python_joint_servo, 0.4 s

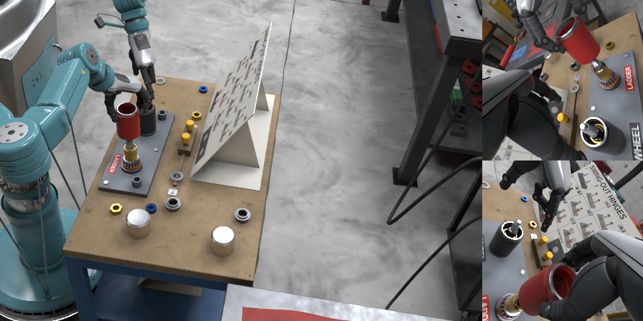R joints 104 44 -90 138 67 -68 58, 372 -73 205, 1 -1 -100, 74 67 0, 49, tips 15 14 124, 21 79 125, 3 78 126. L joints 75 46 -65 137 65 -78 34, 371 84 181, 1 2 -100, -61 79 1, 66, tips 15 9 124, 15 -101 125, 6 -44 74. Torso joints 328. Base. Camera 729 -1095 1123, -4 71 -71, 99 14 8
right.servo_j([1.817, 0.773, -1.571, 2.412, 1.167, -1.192, 1.008])
right.gripper.move(0.049)
right.move_thumb(0.015, 0.014, 0.124)
right.move_index(0.021, 0.079, 0.125)
right.move_middle(0.003, 0.078, 0.126)
left.servo_j([1.315, 0.796, -1.134, 2.396, 1.139, -1.356, 0.593])
left.gripper.move(0.066)
left.move_thumb(0.015, 0.009, 0.124)
left.move_index(0.015, -0.101, 0.125)
left.move_middle(0.006, -0.044, 0.074)
torso.move(0.328)
base.move(0.000, 0.000, 0.000)

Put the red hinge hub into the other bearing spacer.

right.servo_j([1.722, 0.765, -1.664, 2.419, 0.984, -1.160, 1.049])
right.gripper.move(0.034)
right.move_thumb(0.019, 0.051, 0.114)
right.move_index(0.020, 0.054, 0.119)
right.move_middle(0.004, 0.064, 0.122)
left.servo_j([1.165, 1.088, -1.114, 2.438, 1.077, -1.190, 0.537])
left.gripper.move(0.037)
left.move_thumb(0.016, -0.012, 0.112)
left.move_index(0.016, -0.079, 0.110)
left.move_middle(0.006, -0.044, 0.075)
